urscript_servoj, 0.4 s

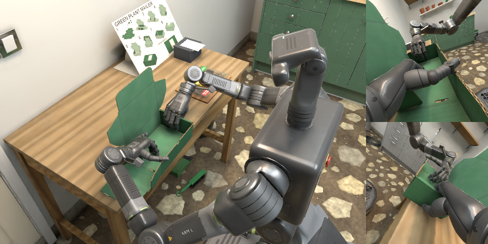R joints 46 32 -32 89 94 -84 -59, 471 -117 864, -1 27 -96, -5 96 27, 7, tips 15 41 124, 21 62 124, 4 63 124, -12 63 121, -28 68 109. L joints 43 24 -28 83 95 -85 -44, 459 65 861, -26 -41 -87, -19 91 -37, 13, tips 107 -31 73, 21 -57 126, 4 -61 125, -12 -66 121, -39 -120 89. Torso joints 255. Base. Camera -45 657 1767, 39 -61 -69, -85 -53 0
servoj([0.7990, 0.5634, -0.5521, 1.5519, 1.6320, -1.4643, -1.0339]) # right
rq_move(236) # right
set_thumb([0.015, 0.041, 0.124]) # right
set_index([0.021, 0.062, 0.124]) # right
set_middle([0.004, 0.063, 0.124]) # right
set_ring([-0.012, 0.063, 0.121]) # right
set_little([-0.028, 0.068, 0.109]) # right
servoj([0.7444, 0.4132, -0.4825, 1.4536, 1.6519, -1.4771, -0.7750]) # left
rq_move(219) # left
set_thumb([0.107, -0.031, 0.073]) # left
set_index([0.021, -0.057, 0.126]) # left
set_middle([0.004, -0.061, 0.125]) # left
set_ring([-0.012, -0.066, 0.121]) # left
set_little([-0.039, -0.120, 0.089]) # left
set_torso([0.255])
set_base([0.000, 0.000, 0.0000])

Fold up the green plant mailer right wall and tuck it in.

servoj([0.7577, 0.5530, -0.5438, 1.5224, 1.6407, -1.4364, -1.0789]) # right
rq_move(255) # right
set_thumb([0.016, 0.053, 0.119]) # right
set_index([0.021, 0.060, 0.123]) # right
set_middle([0.004, 0.064, 0.124]) # right
set_ring([-0.012, 0.061, 0.120]) # right
set_little([-0.027, 0.067, 0.109]) # right
servoj([0.7363, 0.4042, -0.4794, 1.4237, 1.6653, -1.4806, -0.7938]) # left
rq_move(214) # left
set_thumb([0.105, -0.029, 0.078]) # left
set_ring([-0.012, -0.066, 0.122]) # left
set_torso([0.254])
set_base([0.000, 0.000, -0.0001])
